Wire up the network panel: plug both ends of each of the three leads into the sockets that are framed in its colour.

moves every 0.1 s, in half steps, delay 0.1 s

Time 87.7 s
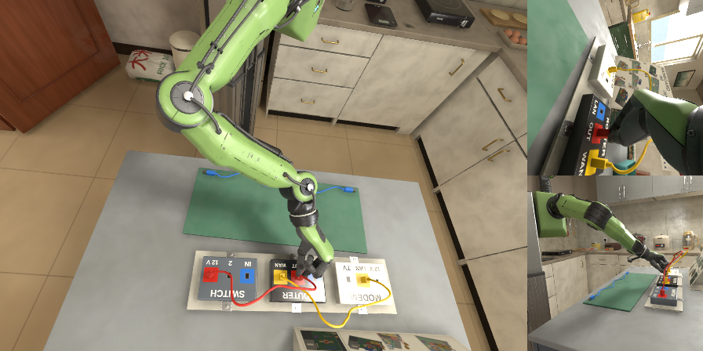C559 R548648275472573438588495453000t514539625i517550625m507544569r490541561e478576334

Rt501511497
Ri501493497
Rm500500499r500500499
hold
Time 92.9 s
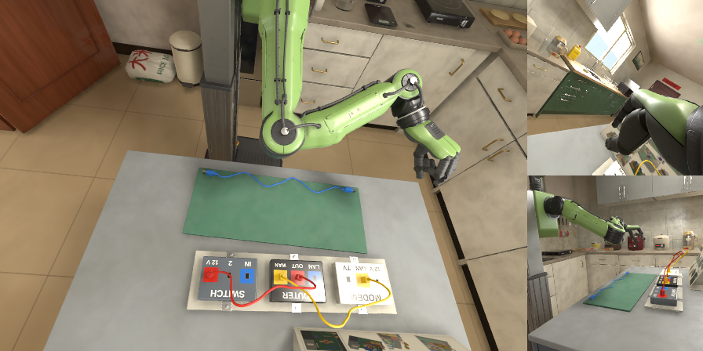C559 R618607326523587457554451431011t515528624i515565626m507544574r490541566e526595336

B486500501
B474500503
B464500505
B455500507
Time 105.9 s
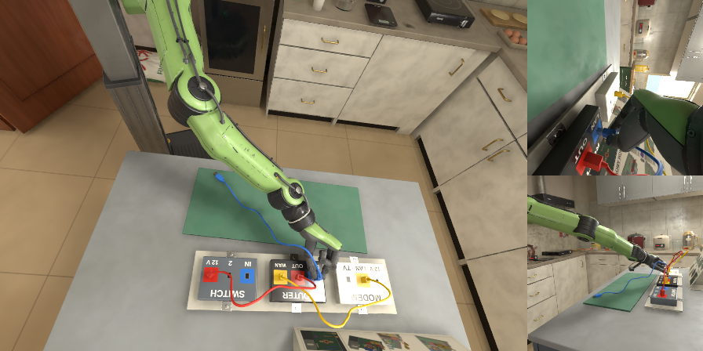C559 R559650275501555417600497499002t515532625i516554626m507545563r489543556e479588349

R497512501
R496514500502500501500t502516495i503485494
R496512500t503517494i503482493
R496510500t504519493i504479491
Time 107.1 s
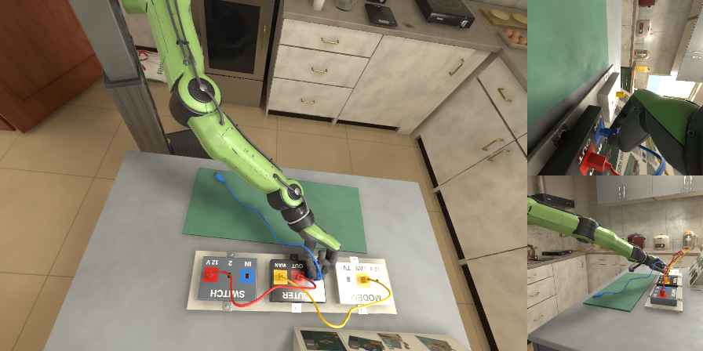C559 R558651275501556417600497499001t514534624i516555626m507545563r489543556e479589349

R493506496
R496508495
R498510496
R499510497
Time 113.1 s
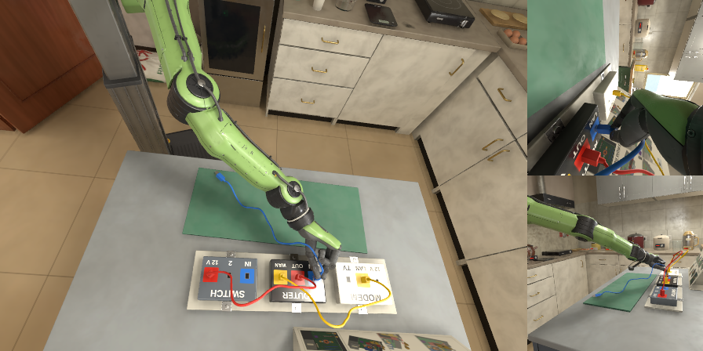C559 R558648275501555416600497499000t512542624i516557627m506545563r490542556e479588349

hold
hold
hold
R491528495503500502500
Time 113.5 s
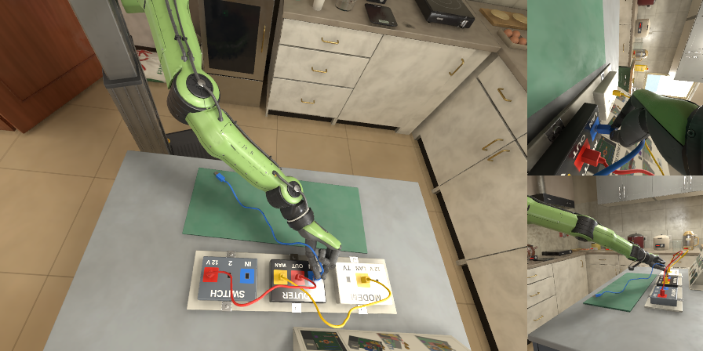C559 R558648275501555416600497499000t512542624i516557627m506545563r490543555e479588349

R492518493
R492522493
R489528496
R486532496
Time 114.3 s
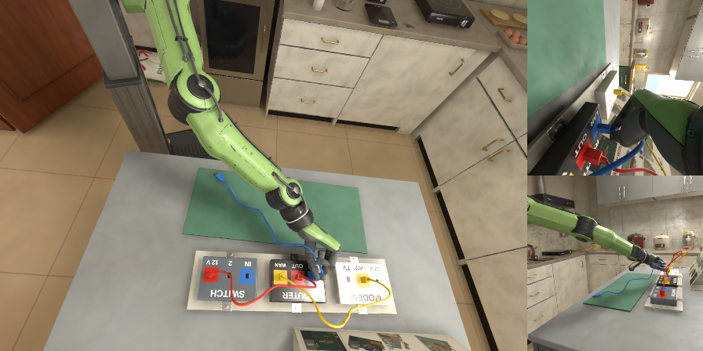C559 R557649274500555417600497498000t512542624i516557627m506545563r490543555e479589349

R491536504
R492536502
R493534500
hold
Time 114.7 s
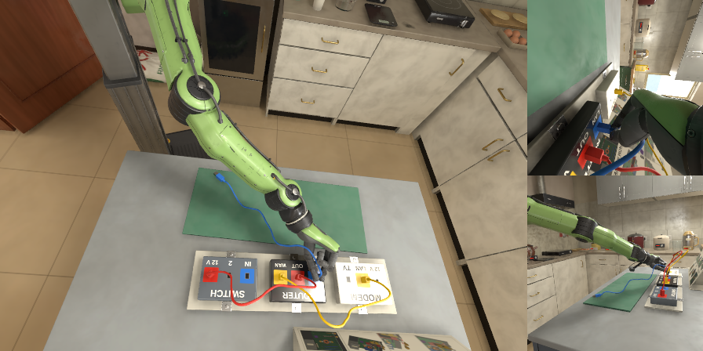C559 R557649274501555417600497499000t512542624i516556627m506545563r490543555e479589349

R490534501
hold
hold
hold
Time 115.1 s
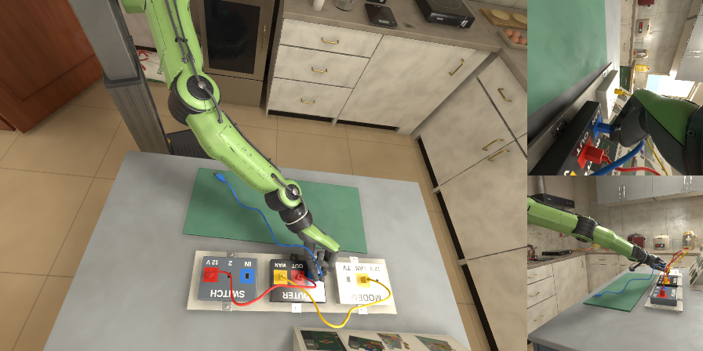C559 R557649274501555417600497499000t512542624i516557627m506545563r490543555e479589349

hold
R496516500502500501500
R500500500
R500494500
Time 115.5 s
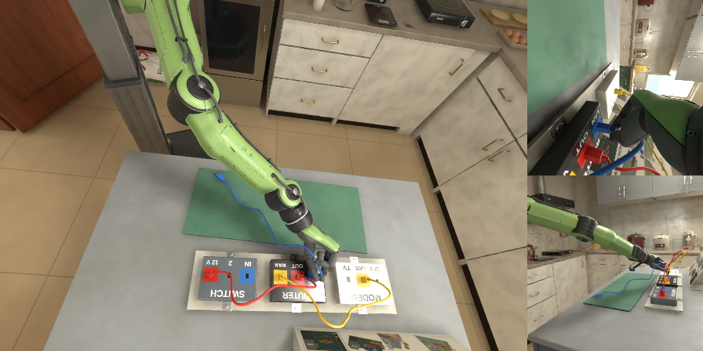C559 R557649274501556417600497499000t512541624i516556627m506545563r490543555e479588349

R499492502
hold
hold
hold
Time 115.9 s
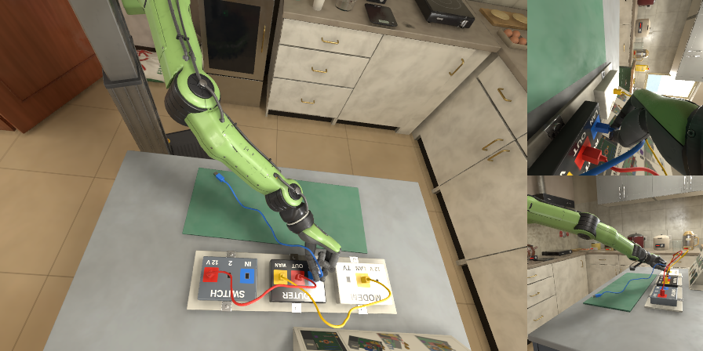C559 R557648274501556417600497499000t513541624i517556627m506545563r490543555e478585347

hold
hold
R495492504
hold
hold
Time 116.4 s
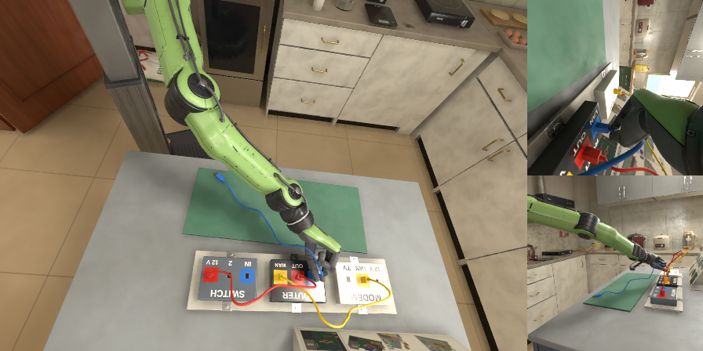C559 R557648274501556417600497499000t513541624i517556627m506545563r490543555e478584347

hold
hold
hold
hold
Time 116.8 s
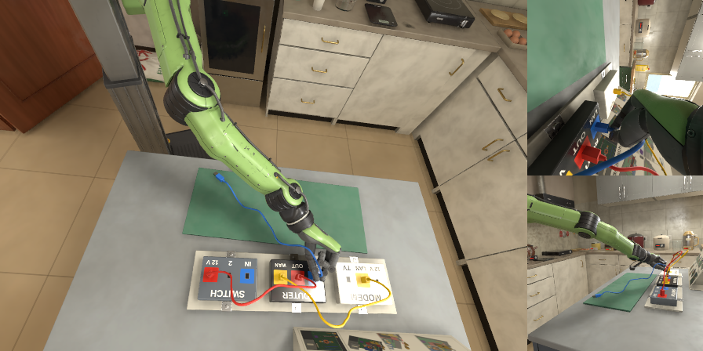C559 R557648274501556417600497499000t513541624i517556627m506545563r490543555e478584347

hold
hold
R498494503t505523490i505471487r500500501
R499496502t504513495i503482493m500499504r500499504
Rt503498499i500498497m500500507r500498508
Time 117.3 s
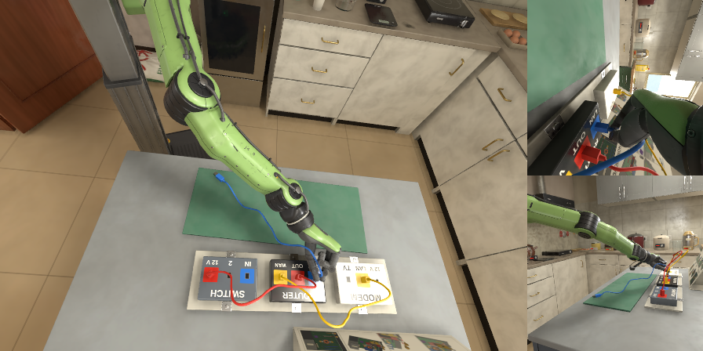C559 R557648274501556417600497499000t514541624i518556627m506545563r490542557e478584347

R497496505t501492501i499506499m500499510r500500507
R500494516t500491500i497506498m500499508r500499506
R504490528t498492500i497506499r500499504
R505490538t499497500i498502500
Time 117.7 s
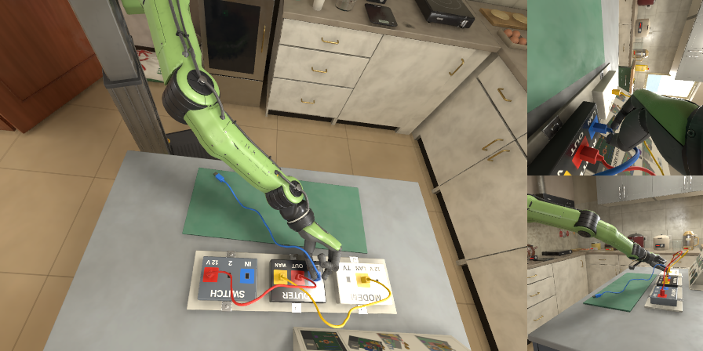C559 R558646276500556417600497499005t515532624i516561625m506543574r490541565e478581346

R506494541
R504498528t500501500
Ri500499500
hold
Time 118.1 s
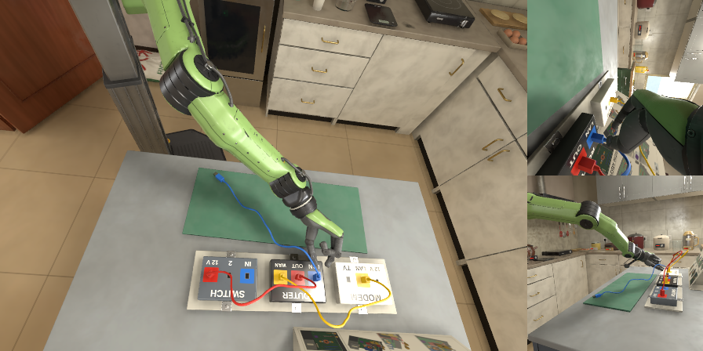C559 R559645282500556417600497499006t515532624i515562625m506543574r490540566e480574345

hold
R497500501
hold
R499494506498506496500t500496500i500504500
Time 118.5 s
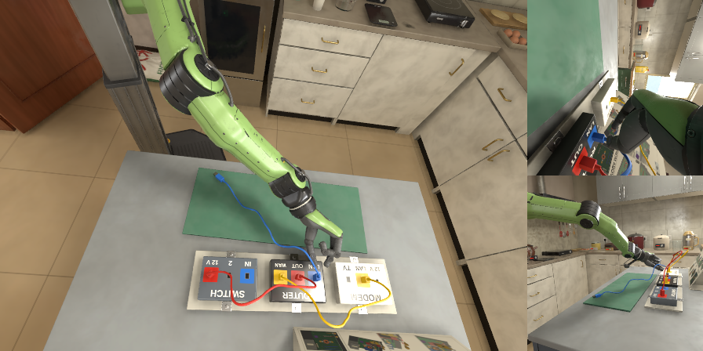C559 R559646282500556417600498499006t515532624i515561625m506543574r490540566e480574345

R500486516497516489500
R501484529497520482500
R499488541498522480500
R497492547498522480500
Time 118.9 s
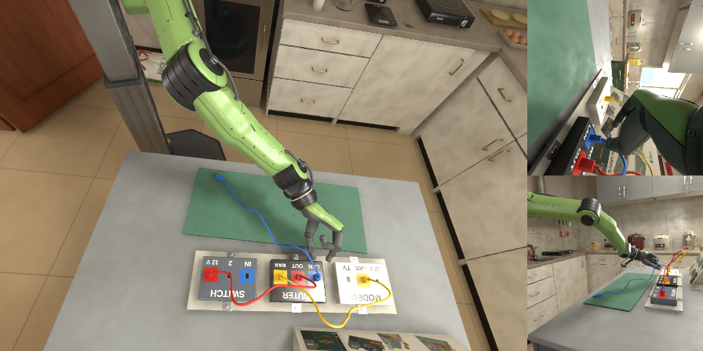C559 R558643286496555416599488488011t515528624i516565625m506543574r490540566e482571345

R495492551498522480500
R493494554500520481500
R493496559503518483500
R493500561505514484500
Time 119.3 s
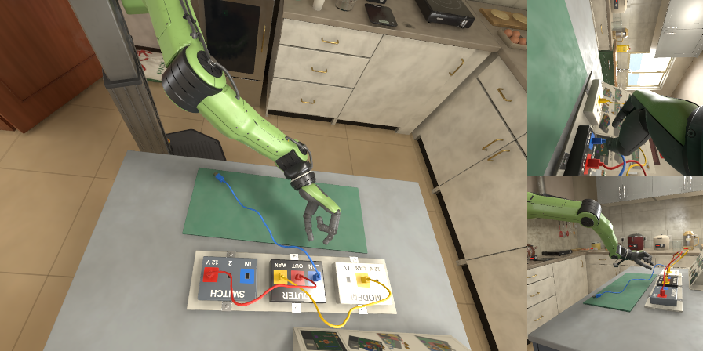C559 R557642297491555417593475473011t515528624i516565625m506543574r490540566e481573345

R492498563507512485500
R488498574509514482500
R481502598513516478500
R477504617520516475500
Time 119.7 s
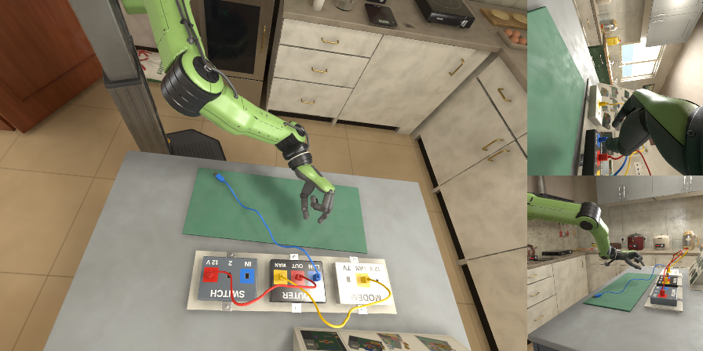C559 R555642312490561422586465462011t515528624i516565625m506543574r490540566e480575346

R472506621525516473500
R473514610530516474500
R476526591534516474500
R483536562531516476500
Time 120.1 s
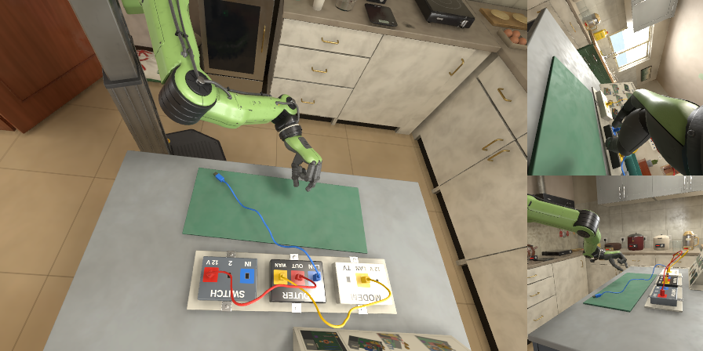C559 R549646339497579438571459443011t515528624i516565625m506543574r490540566e475586347

R490536529525516482500
R496528507514512488500
hold
R500504500
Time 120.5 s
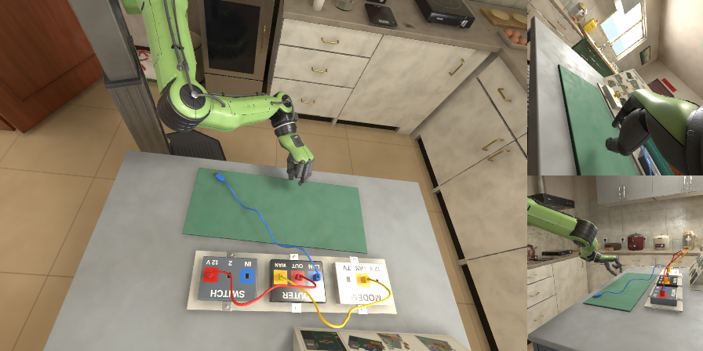C559 R548651343500586449562460433011t515528624i516565625m506543574r490540566e473592348

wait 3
R500500500500500500500
R501502498
hold
R501502498
hold
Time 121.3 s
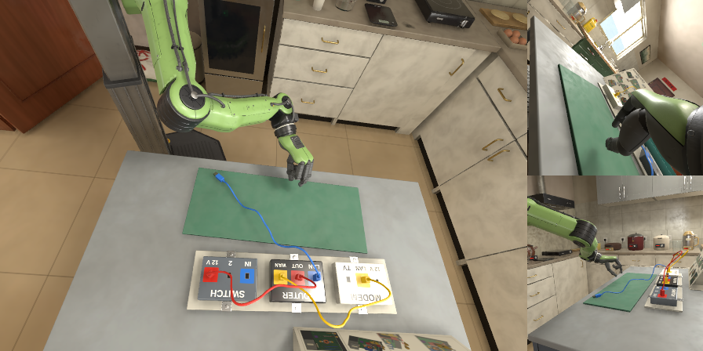C559 R548652342500586449562460433011t515528624i516565625m506543574r490540566e473592349

hold
hold
R501496503
R502486501e500488500
R500474500e500474500
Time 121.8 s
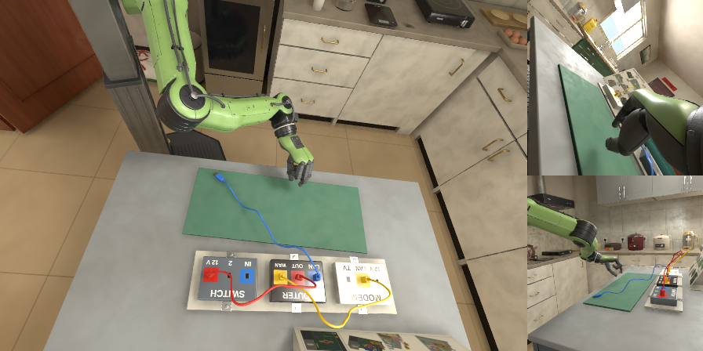C559 R548651342500586449562460433011t515528624i516565625m506543574r490540566e473592349

R498462499e500460500
R497452501e501454498
R500442500e503448499
R500444500e503450499
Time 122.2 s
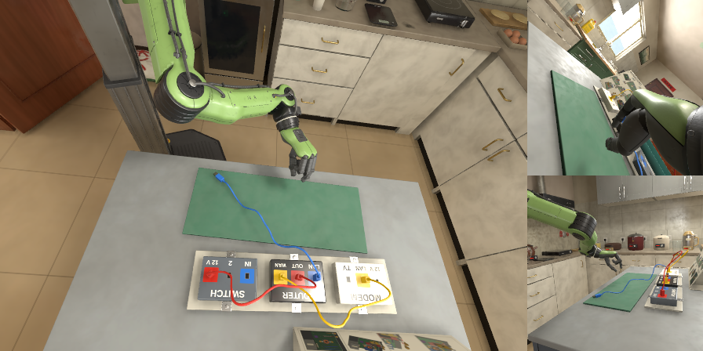C559 R548643342500586448562459433011t515528624i516565625m506543574r490540566e473585349

R500448500e501452498
R498452499e500454500
R498450499e500452500
R498452499e500454500
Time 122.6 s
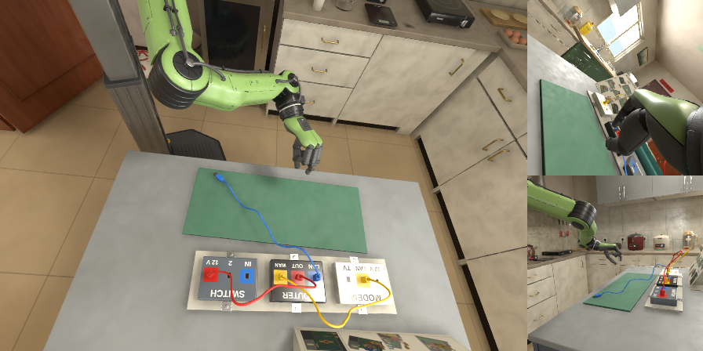C559 R549631342500585448562459433011t515528624i516565625m506543574r490540566e473572348

R498454499e500454500
R498452499e500454500
R498450499e500452500
R500450500e500454500
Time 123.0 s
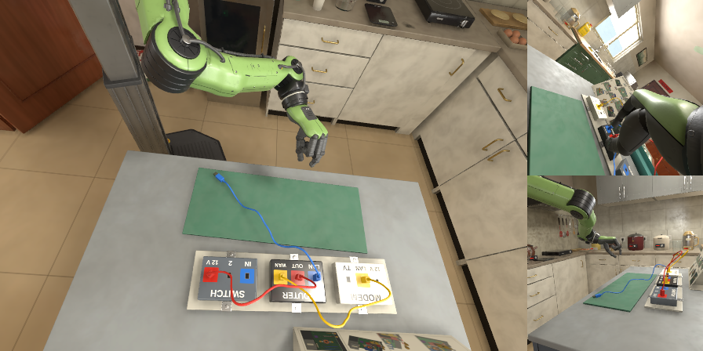C559 R548621342500585448562459433011t515528624i516565625m506543574r490540566e473562348

R500452500e500454500
R498452499e500454500
R498452499e500454500
R498458499e497456501
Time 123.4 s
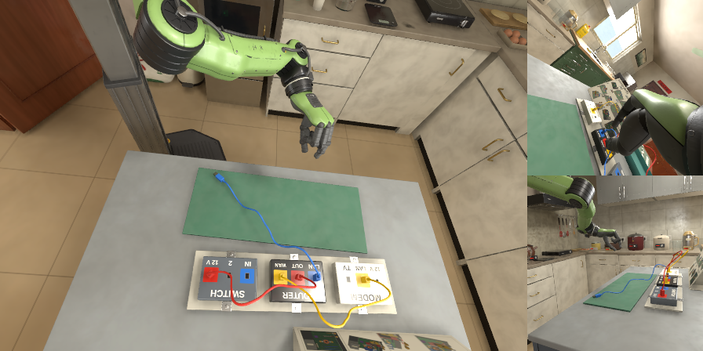C559 R548611342500585448562459433011t515528624i516565625m506543574r490540566e473552348

R500470500e497466501
R500484500e497480501
hold
hold
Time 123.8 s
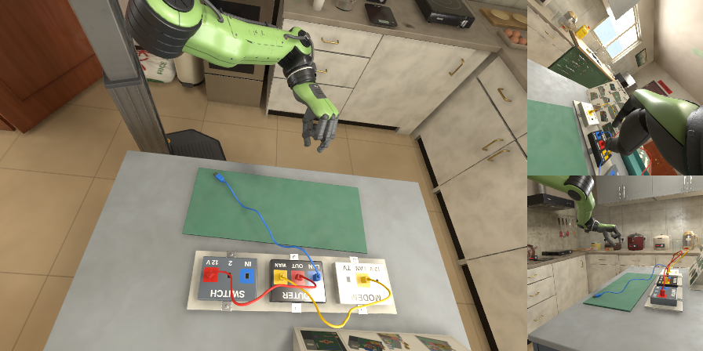C559 R548607342500586449562460433011t515528624i516565625m506543574r490540566e473548349

hold
hold
R499498502 B500500499
B498500491
B494500474
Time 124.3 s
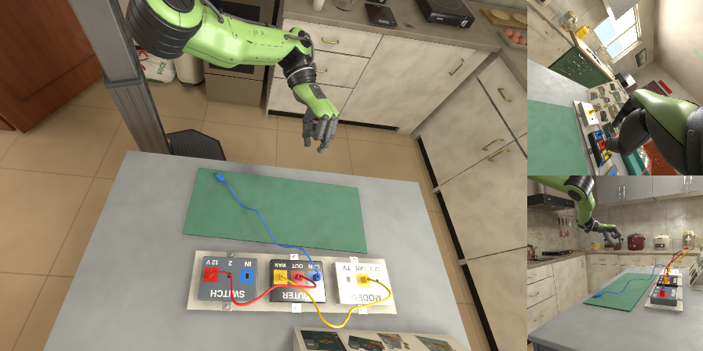C559 R548607342500586449562460433011t515528624i516565625m506543574r490540566e472548348

B489500455
R493500496 B486501442
B485501438
B486501442
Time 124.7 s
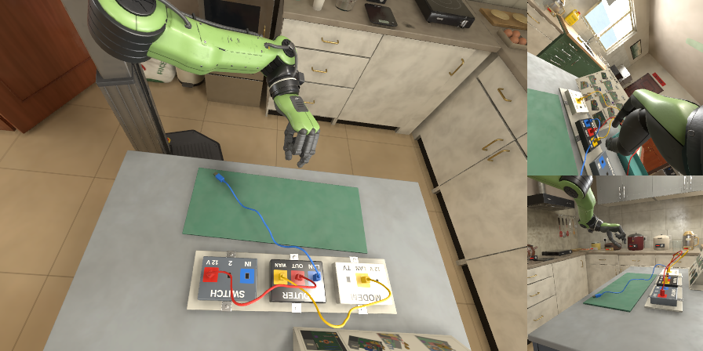C559 R527607324493586449552460425011t515528624i516565625m506543574r490540566e450547340

B489501454
B493500471
B500500488
R508498502 B513500492
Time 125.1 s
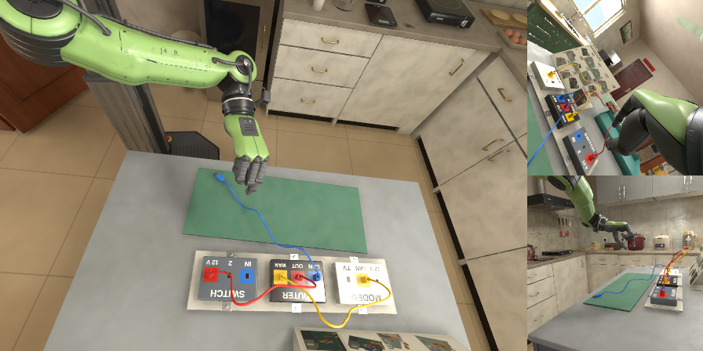C559 R506607311487586450543460419011t515528624i516565625m506543574r490540566e435547336

B529500484
R506502501 B543499472
B553498465
B556498463
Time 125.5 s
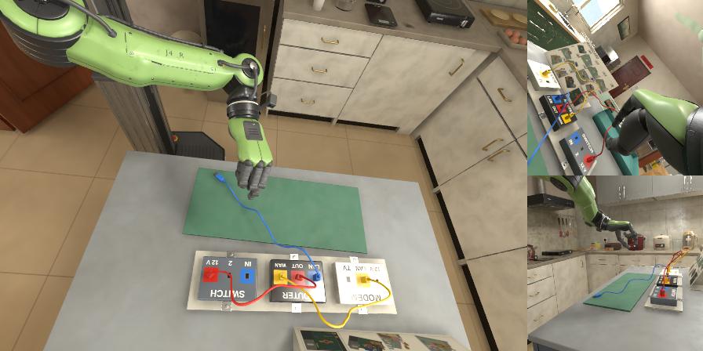C559 R511607308484586451538460417011t515528624i516565625m506543574r490540566e443547336

B553499467
B543499473
B529500480
B512500490
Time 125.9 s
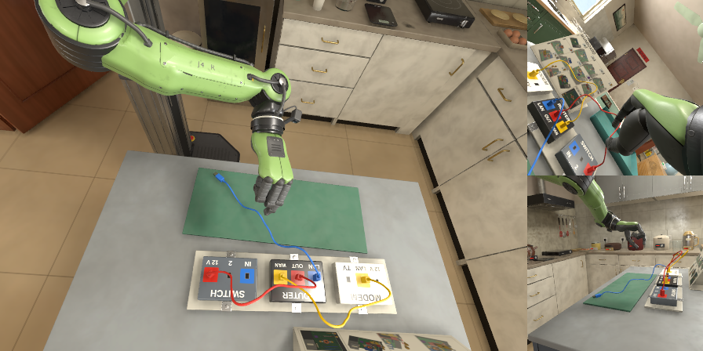C559 R519607300479586453531460414011t515528624i516565625m506543574r490540566e452547336

R493496500
hold
hold
R503500502
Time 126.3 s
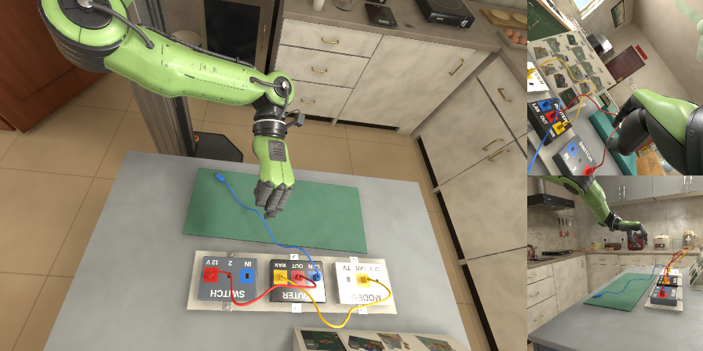C559 R518607300480586453530460413011t515528624i516565625m506543574r490540566e452548336

hold
hold
hold
hold
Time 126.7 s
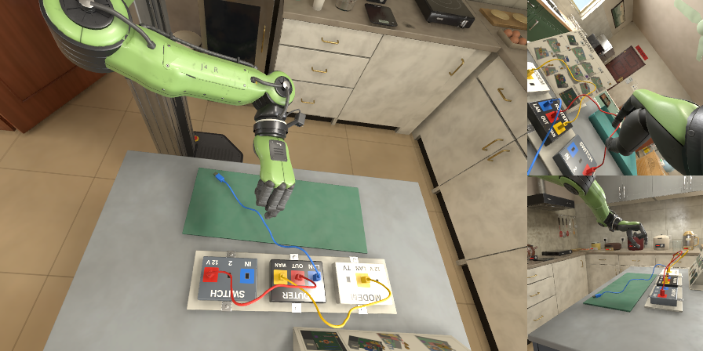C559 R519607300479586453530460413011t515528624i516565625m506543574r490540566e452548336

R494510513504510505500
R491522527512520512500
R486540543521532520500
R482550550528540524500
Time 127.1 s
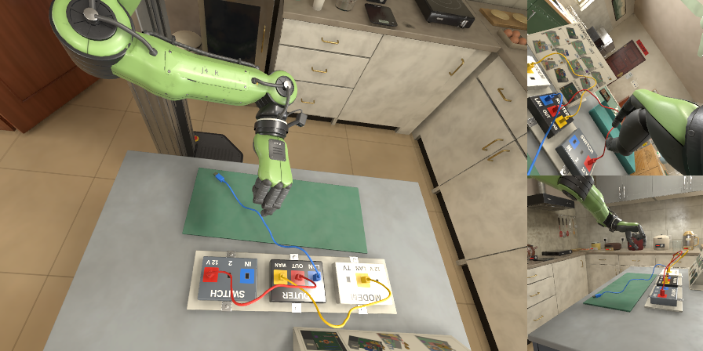C559 R516610304471587460523466409011t515528624i516565625m506543574r490540566e454559341

R480564553533542527500
R480574549535540528500
R481584543535540528500
R482588538535540528500
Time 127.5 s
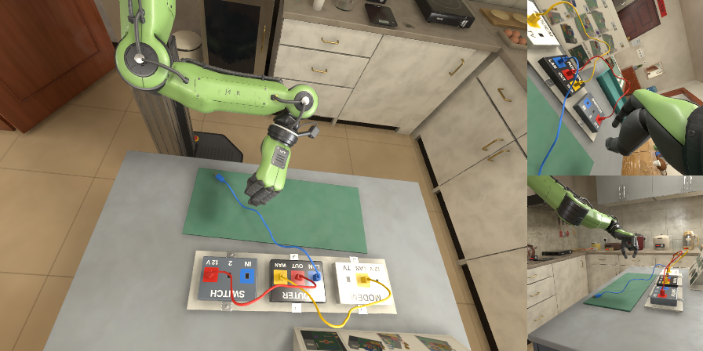C559 R511624316446584494498492400011t515528624i516565625m506543574r490540566e466576354

R481586540533542527500
R478580540528542526500
R474568547524542526500
R470556554521542527500
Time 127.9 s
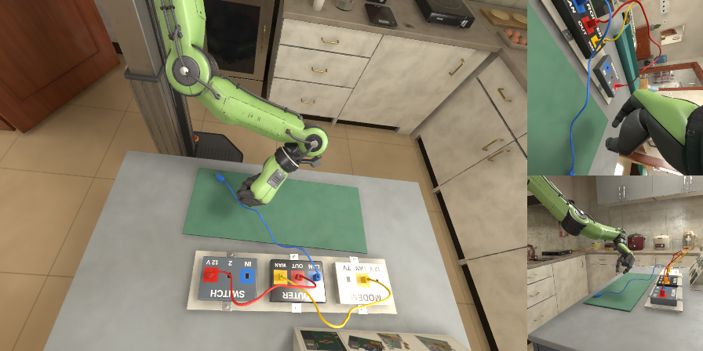C559 R507641326435570531468511406011t515528624i516565625m506543574r490540566e484580364

R464544560512540526500
R461536561499540525500
R464528548490532520500
R474522531486522512500
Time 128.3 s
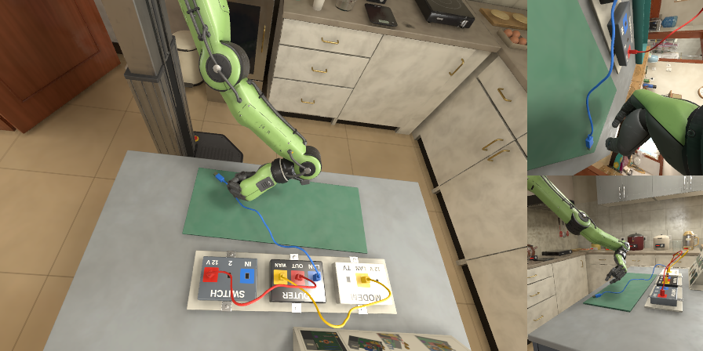C559 R500650339437555554440508421011t515528624i516565625m506543574r490540566e496579369

R486514515487512506500
hold
hold
R490508505501500503500
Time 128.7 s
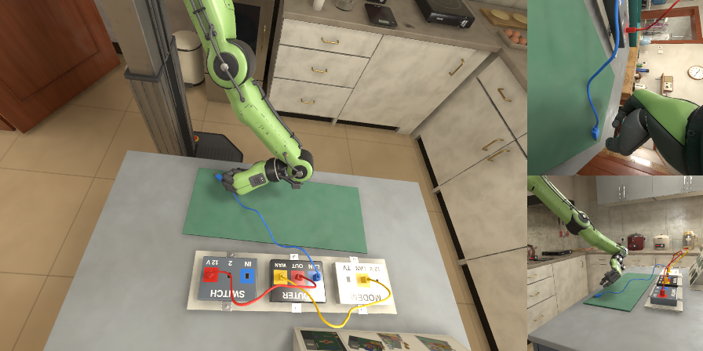C559 R497652342439557555434500425011t515528624i516565625m506543574r490540566e497580370

R478516513500500504500
R472526516498500503500
R476530513497500501500
R481532512497500498500
